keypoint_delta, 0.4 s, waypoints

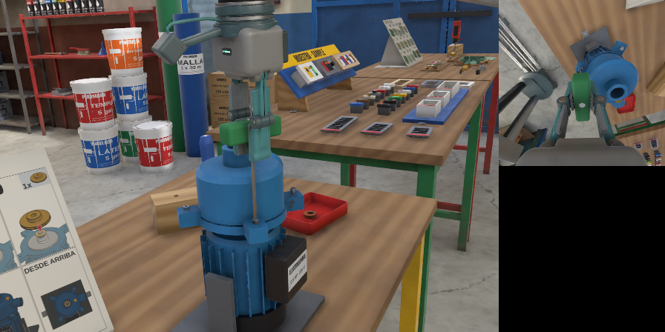R -5 149 534, 0 100 3, -57 -3 82, 20. Base. Camera 451, -2 31 95, 100 5 0

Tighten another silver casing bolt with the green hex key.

R498494501480500499528500497 B500500500
